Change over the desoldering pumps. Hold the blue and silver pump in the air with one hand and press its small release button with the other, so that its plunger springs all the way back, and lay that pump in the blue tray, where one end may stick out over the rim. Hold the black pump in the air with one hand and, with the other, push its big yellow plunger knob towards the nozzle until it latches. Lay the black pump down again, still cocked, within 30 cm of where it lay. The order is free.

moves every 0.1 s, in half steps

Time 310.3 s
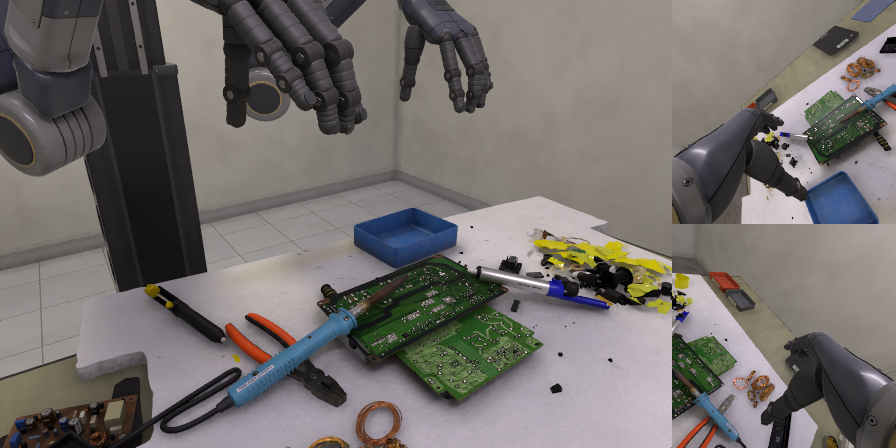C523 R488511343514599503581490442096t515488623i521606624m504606625r487607622l472604602e416520384 L531520417500600500448500585096t515512623i521394624m504394625r487393622l472396602e467520460

R498498502 L498498502
hold
Li501500500r500511501l500502501
Li502500500m501500500r500542494l502524507
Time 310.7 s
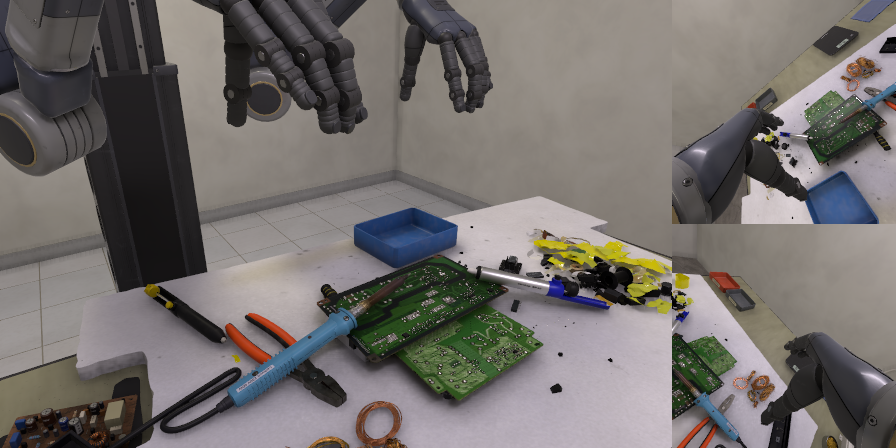C523 R489511343514599503581490442096t515488623i521606624m504606625r487607622l472604602e416520384 L531520418500600500448500585096t515512623i522395624m504394625r487400622l472397603e467520459

Lm502500500r502564467l506554496
Li502500500r503552448l507562468
Lr502525456l504539454
Ll502512462
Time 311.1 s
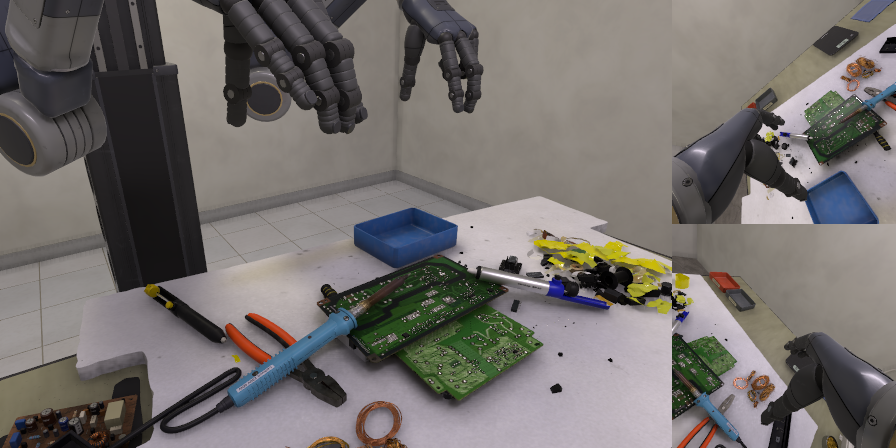C523 R489511343514599503581490442096t515488623i521606624m504606625r487607622l472604602e416520384 L531520418500600500448500585096t515512623i524395624m506394625r490461573l478462570e467520459

Lr500500495
Lr500499495l501499494
Rt507504501i500503499m500501500 Lr500500498
Rt537527501i501509496m500509499r500504499 Lr500500498l500500499
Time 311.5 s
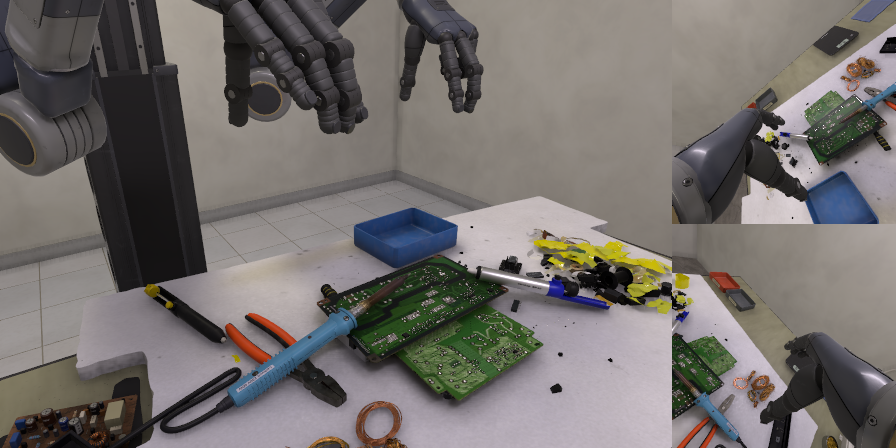C523 R489511343514599503581490442096t519490624i521607624m504607625r487607622l472604602e416520384 L531520418500600500448500585096t515512623i524395624m506394625r490460568l479461560e467520459

Rt558557487i503525486m500522495r499513495l497504497 Lr500500498
Rt551582467i505531479m500539482r497528485l494509493 Lr500500498
Rt512589453i505530475m500536479r495531480l490516486
Rt487563463i503515485l491516485 Lr500500499
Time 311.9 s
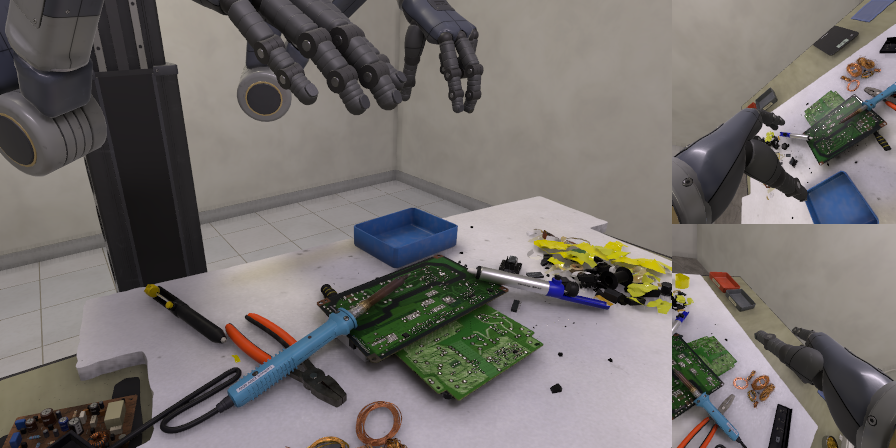C523 R489511343514599503581490442046t577583586i526639602m504648607r484637605l465614595e416520384 L531520418500600500448500585096t515512623i524395624m506394625r490460566l479461560e467520459

Rt479533481i501504496m501508493r498509492l494508492
Rt487510496i501502498m501499501l497503497
Rt494498506i501493506m500468519r501487510l499499500
Rt491489513i502481515m500414514r503444521l502475513
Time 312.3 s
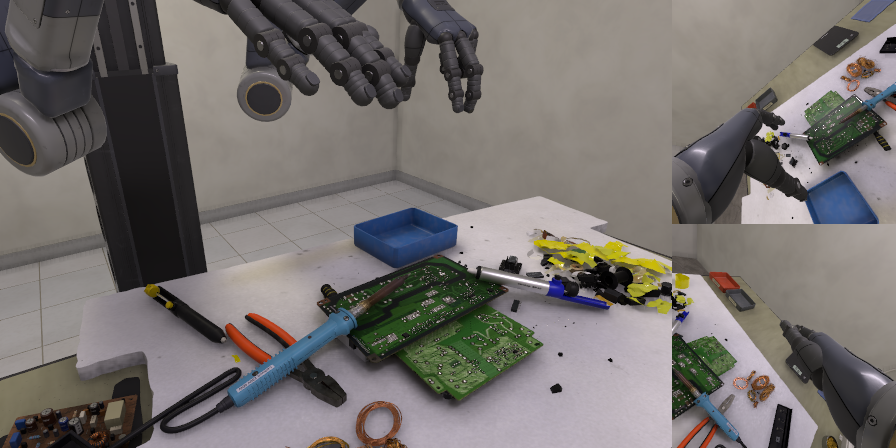C523 R489511343514599503581490442021t558599580i527637604m504633617r483634607l461617592e416520384 L531520418500600500448500585096t515512623i524395624m506394625r490460566l479461560e467520459

Rt484483516i502472519m501394471r506404494l512433505
Rt478482512i502480513m501424444r507411454l517422471
Rt481487507i500487506r503452439l511448450
Rt489495502i500494502r501490460l507484461
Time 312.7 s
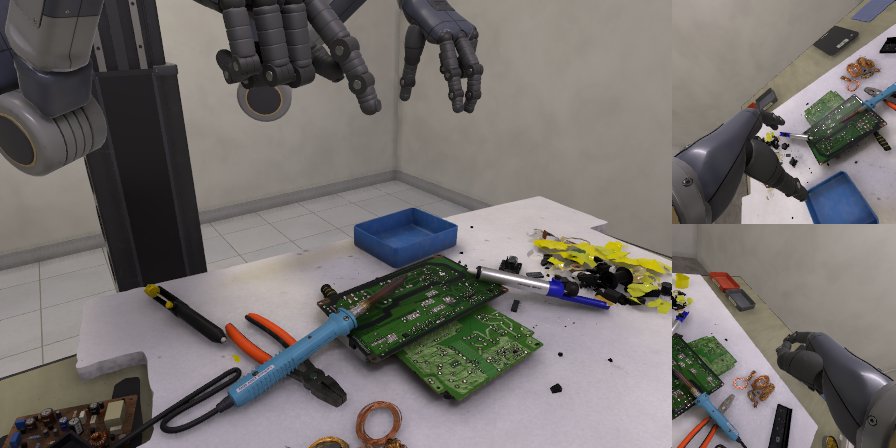C523 R489511343514599503581490442000t534580595i529612621m505540570r490536567l477536564e416520384 L531520418500600500448500585096t515512623i524395624m506394625r490460566l479461560e467520459

Rt497497500m500500493l503501483
Rt500498500m500501495r500501496l501501495 Lt500499500i500501500m500501500
Rl500500498 L503512492498504500500t500491501i500512501m500509500
Rl500500499 L513530479496508501500t500489501i500515501m500512500
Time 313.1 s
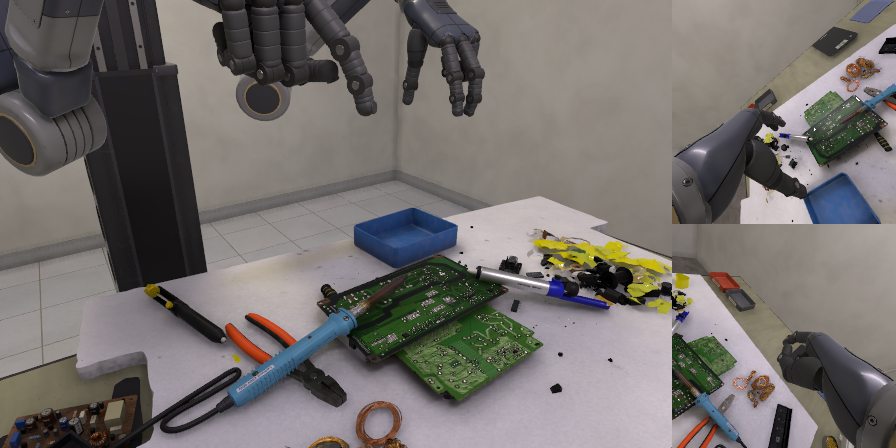C523 R488511343514599503581490442000t533578595i529610621m505540564r490538559l478537555e416520384 L532522416500600499450501586092t515507624i524402625m506399625r490460566l479461560e467520460

Rt500499500 L523550467493514505500t500485501i500513500m500512500
L532566454489518505500t500488500i500511500m500512500
R498500500 L541572449487522504500t500487500i500512500m500512500
L547572452489524505500t500487500i500513500m500512500
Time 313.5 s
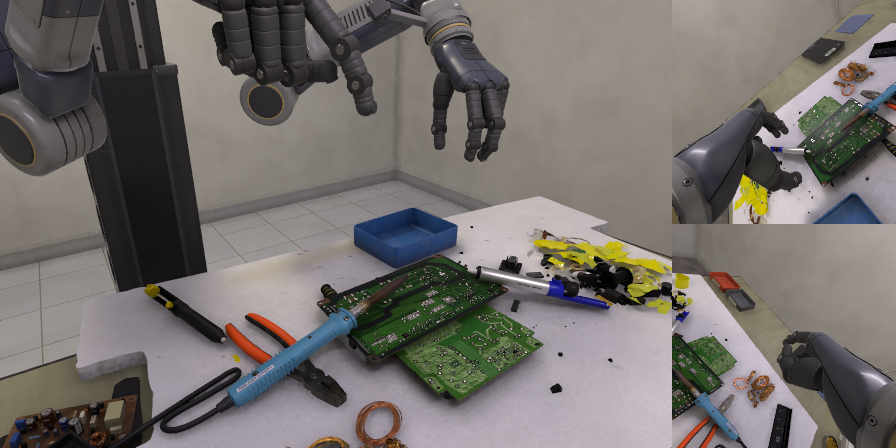C523 R489511343514599503581490442000t533578595i529610621m505540564r490538559l478537555e416520384 L540536406494600492462505593060t515491624i524418625m506414625r490460566l479461560e470521456

L545556464492522503500t500487500i500511500m501512500e533524369
L527536477494516501500t500490500i500505500m501511500e526512336
L514522484494512503500t500498500i500503500m500505500e524496362
L515514490496510501500t500498500m500503500e532490407
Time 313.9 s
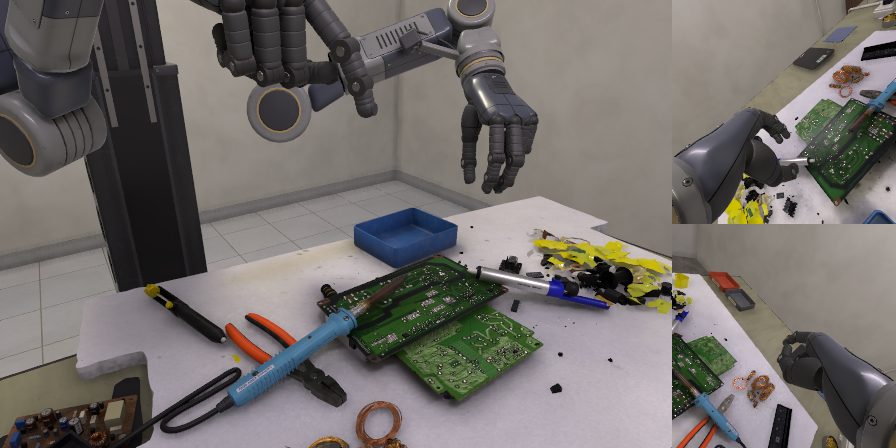C523 R488511343514599503581490442000t533578595i529610621m505540564r490538559l478537555e416520384 L546545401491599488473510596041t515481624i524426625m506425625r490460566l479461560e476524427

L519514492498510500500i500503500m500502500e535488436
L519516490496510499500t501490498i499506499m500505498r500499498l500500498
L530520486496514501500t500497500i500502500m500502500r500499500l501500500
L549528482494524503500t500501500i500498500m500499500
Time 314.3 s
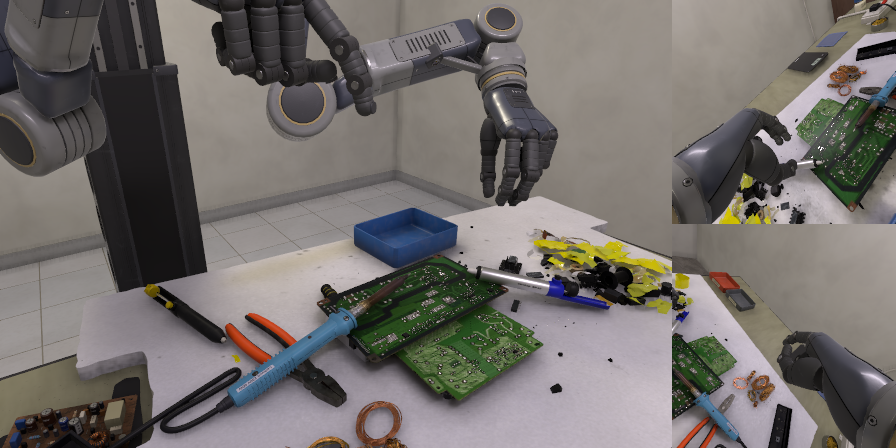C523 R488511343514599503581490442000t533578595i529610621m505540564r490538559l478537555e416520384 L552549398488598486483512598032t516476624i523430625m506429625r490460565l479461559e485521415

L565532478490532503500r500500501l500500501
L571534481490534503500i500498500
L571536485490532503500
L564542486490528501500
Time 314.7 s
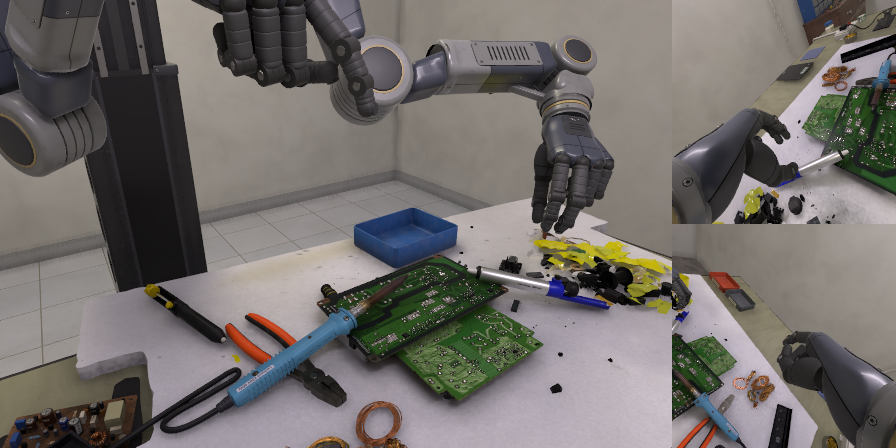C523 R489511343514599503581490442000t533578595i529610621m505540564r490538559l478537555e416520384 L568557393481596481508520598038t515480624i524427625m507427625r490460566l478461559e508513409

L550548490492524501500
L525550495496514499500
L504540497
L496520497
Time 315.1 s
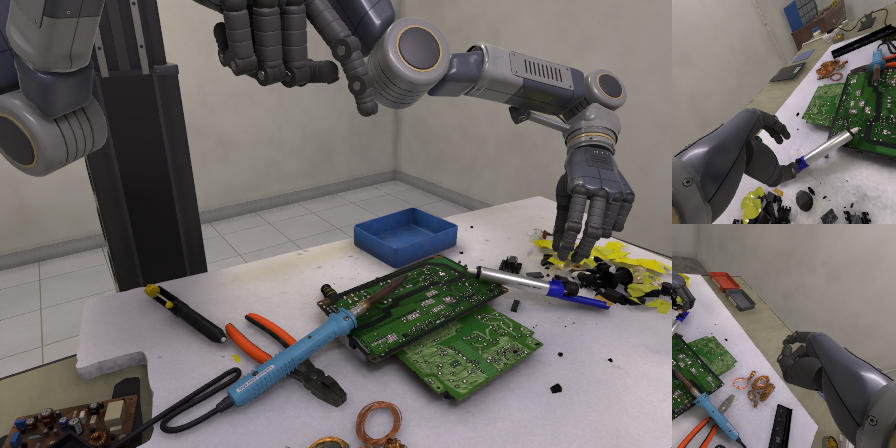C523 R489511343514599503581490442000t533578595i529610621m505540564r490538559l478537555e416520384 L573567392479596481516523596038t515480624i524427625m507427625r490460566l478461560e520508413

L496504499
hold
hold
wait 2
L496496501
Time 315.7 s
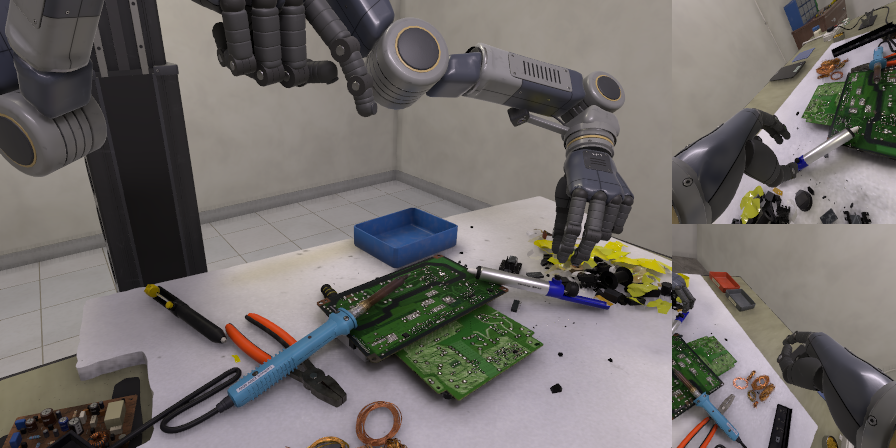C523 R489511343514599503581490442000t533578595i529610621m505540564r490538559l478537555e416520384 L573567392479596481516523596038t515480624i524427625m507427625r490460566l478461560e520509413

hold
hold
L496498499
hold
hold
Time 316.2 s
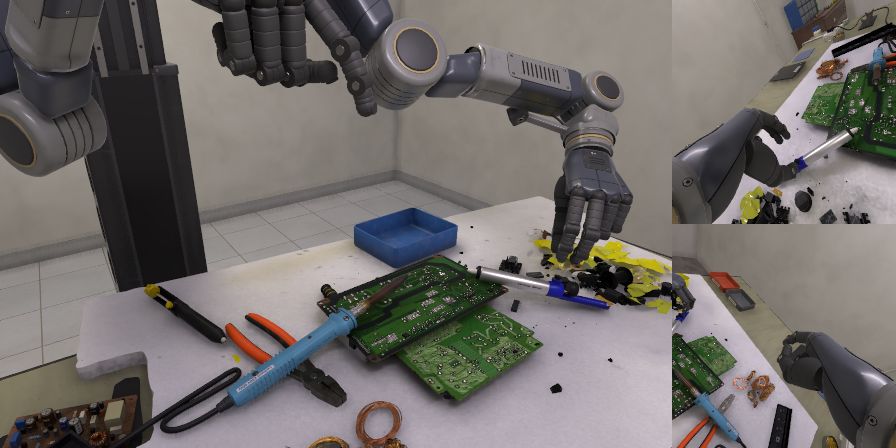C523 R489511343514599503581490442000t533578595i529610621m505540564r490538559l478537555e416520384 L573567392479596481516523596038t515480624i524427625m507427625r490460566l478461560e519509413

L498510500
L496526499502500500500
L494542499504500501500
L494552497504500501500
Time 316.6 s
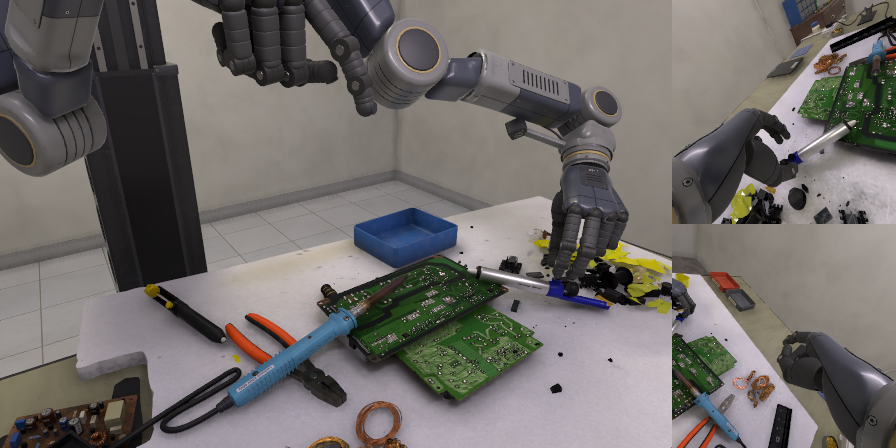C523 R489511343514599503581490442000t533578595i529610621m505540564r490538559l478537555e416520384 L572574392479596482516521596038t515480624i524427625m507427625r490460566l478461560e520509415

L495548495
L494536497
L494524497
L494516497
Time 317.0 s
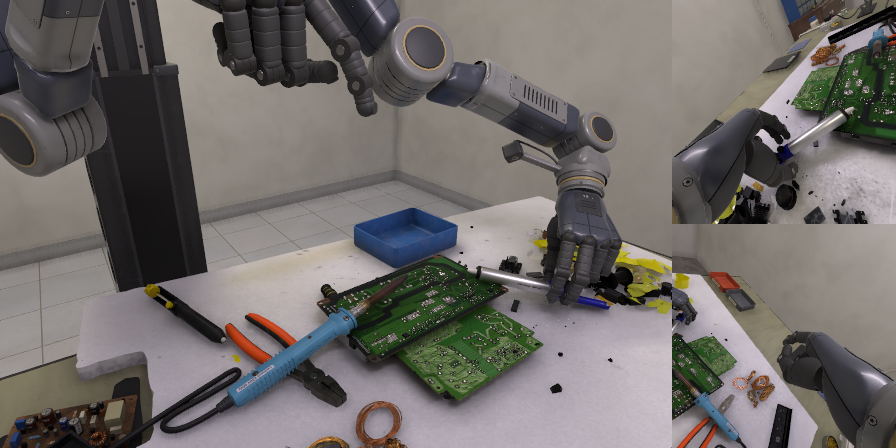C523 R489511343514599503581490442000t533578595i529610621m505540564r490538559l478537555e416520384 L572582391479596483516521597038t515480624i524427625m507427625r490460566l478461560e522508417

hold
L496500499
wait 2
Lt500498500i500502500m500502500
Lt500495500i500504500m500504500
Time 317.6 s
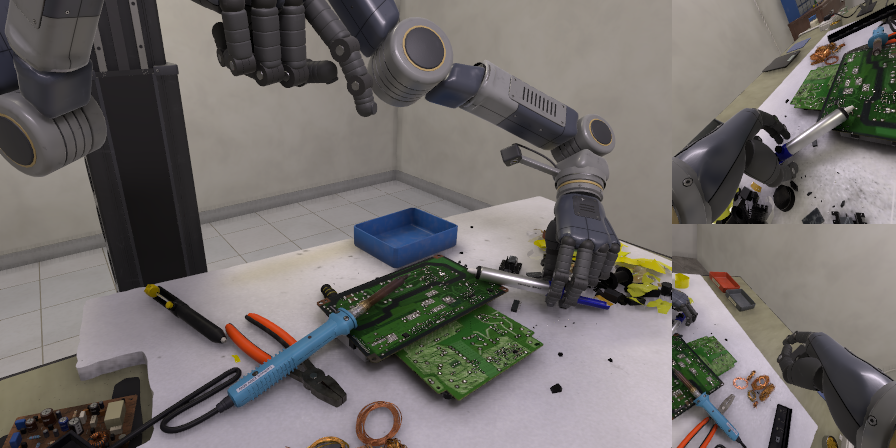C523 R489511343514599503581490442000t533578595i529610621m505540564r490538559l478537555e416520384 L571583391479596483516521597037t515479624i524427625m507427625r490460566l478461560e522508417

Li500504500m500504500
Lt500496500i500504500m500504500
Lt500496500i500504500m500505500
Li500504500
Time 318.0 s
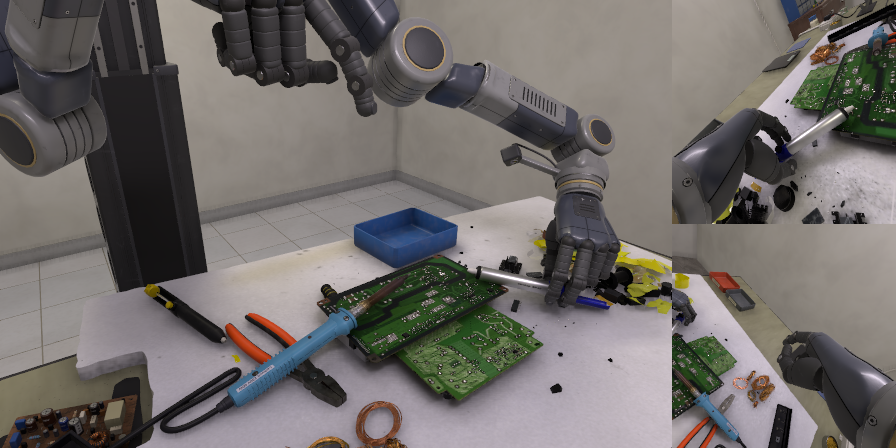C523 R489511343514599503581490442000t533578595i529610621m505540564r490538559l478537555e416520384 L571583391479596483516521597027t515474624i524432625m506432625r490460566l478461560e522508417

Lt500497500i500504500m500505500
Lt500496500i500504500m500505500
Li500504500
Lt500499500i500504500m500502500
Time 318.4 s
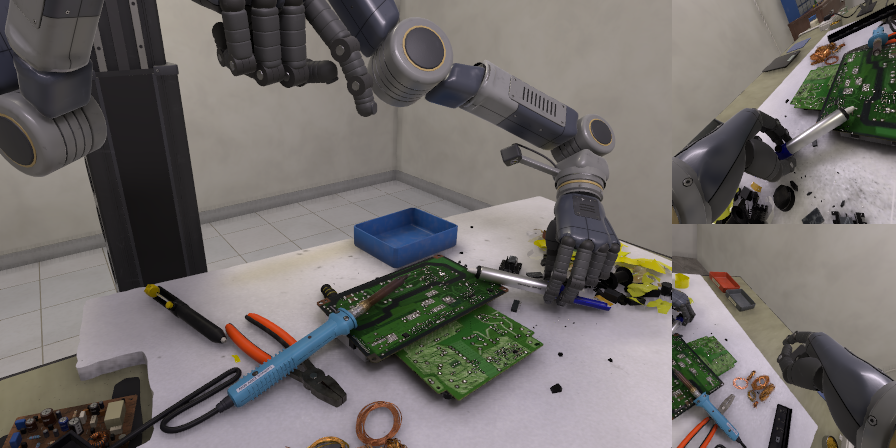C523 R489511343514599503581490442000t533578595i529610621m505540564r490538559l478537555e416520384 L571583391479596483516521597019t515471625i524437625m507437625r490460566l478461560e522508417

Lt500501500i500505500m500499500
Lt500493498i500502499m500503499
Lt501484496i499505498m499507497r500500497l501500498
Lt502481495i499506498m499508497
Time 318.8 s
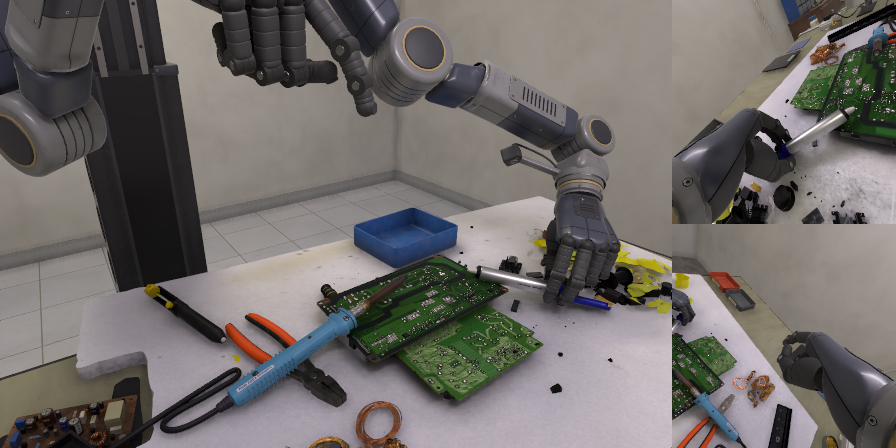C523 R489511343514599503581490442000t533578595i529610621m505540564r490538559l478537555e416520384 L571583391479596483516521597016t515470624i524439625m506438625r490460565l479461559e522508417

R498500502 Lt502485496i499506498r500500497l501499497
R496512512495498495500 L498480502t501486496i499507498r500500497l501500497
R497528526487494490500 L498456502m500508497
R497542540479490487500 L492434499500500498500r500500497l500500498e476506471
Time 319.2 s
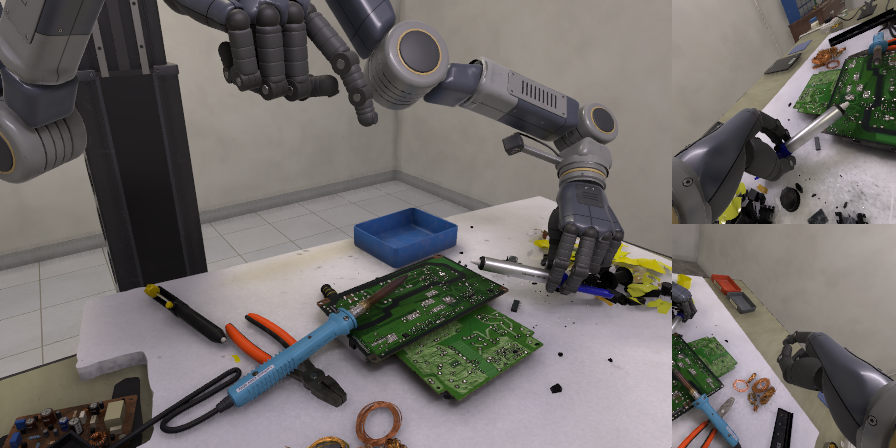C523 R489515346519598497582483445000t533578595i529610621m505540564r490538559l478537555e409522385 L571577391479596483516521597015t516469624i524439625m506439625r490460561l479461555e520509416

R497554550476488485500 L484420496497498496500
R499560554474486482500 L471426490491494491500t500484495i498508497m500508497r500499497l500500498
R501562557472486480500 L453446488486490484500t501482494i498509497m500509496l500499498
R500564559472486480500 L442466484482488482500t501480493i498510496m500510496r500499497l500499498
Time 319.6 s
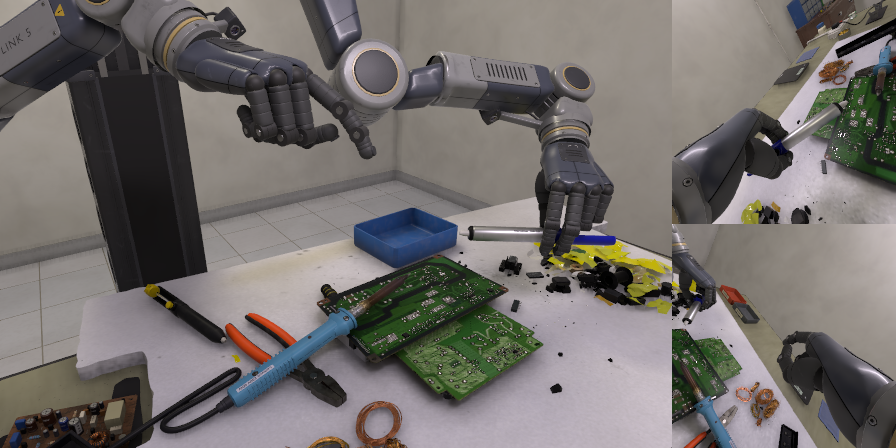C523 R490528357532592480583462459000t533578595i529610621m505540564r490538559l478537555e383524382 L565563388490596475513526596000t516458621i523444623m506446622r490459558l479460553e507514410

R500562559474484482500 L440480484481488479500t501490496l500499498
R502562561474484484500 L440488484481488479500i499508498m500504499r500499498
R504562561472484484500 L438492484480486481500t500494498i499507498l500499499
R503552555476486487500 L445492487482488485500t501493498r499498499
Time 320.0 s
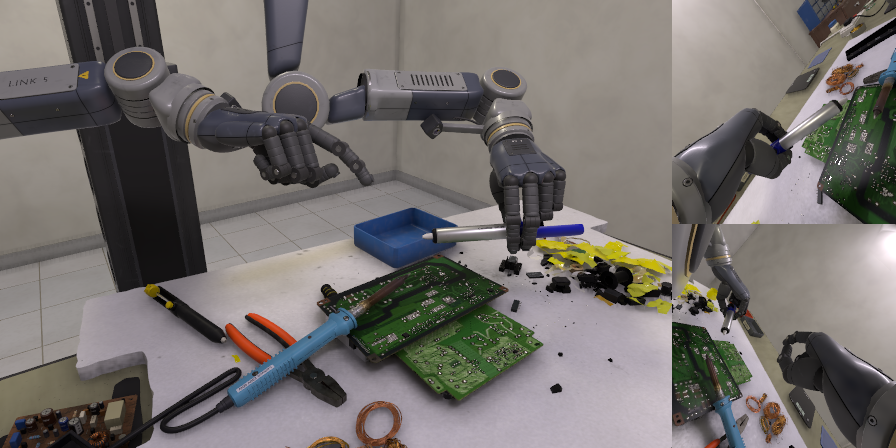C523 R491542370545583467582446479000t533578595i529610621m505540564r490538559l478537555e370522377 L552560384507592462508537592000t515458621i523446623m506448622r490458556l478459551e483522419

R502538543481490491500 L459490491483492488500t501491497m499503499
R505532535485492494500 L463490491485494490500e463496685
R509534536485490494500 L459490489485494492500e478476667
R526540536483490492500 L440492484479492493500i499507498e470462637
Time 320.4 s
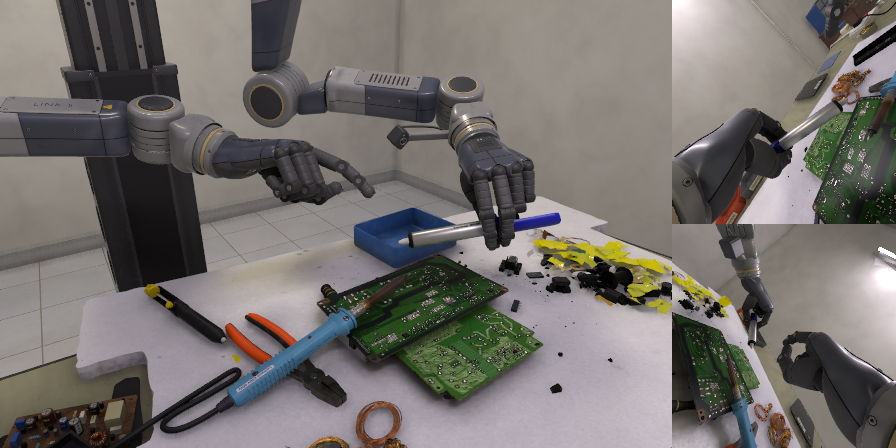C523 R493549378552576460580440492000t533578595i529610621m505540564r490538559l478537555e370521375 L544557381516587453507547588000t515458621i523446623m505449622r490457556l478458551e472522454

R542544532483490492500 L422488478475492493500t501491497e458458605
R550532517 L426490480476492495500e453466566
R546516502 L442490484480492495500m500503499e461476533
R527506495500500500500 L469494490488496498500t501490497e478488513
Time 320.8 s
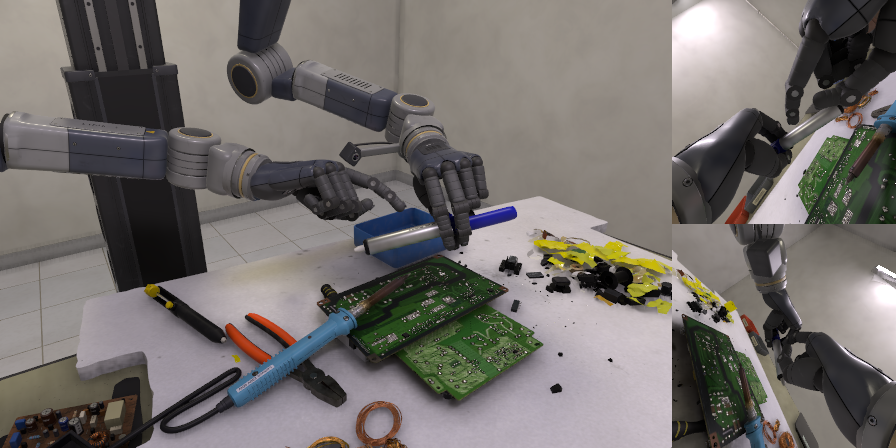C523 R504555381556572458578438498000t533578595i529610621m505540564r490538559l478537555e379524378 L531555377522578441505559580000t515458621i523446624m505449622r490457556l478458551e464515471

L488498496
Lt500496499i499505499m501500500
R498498500
Lm500501500
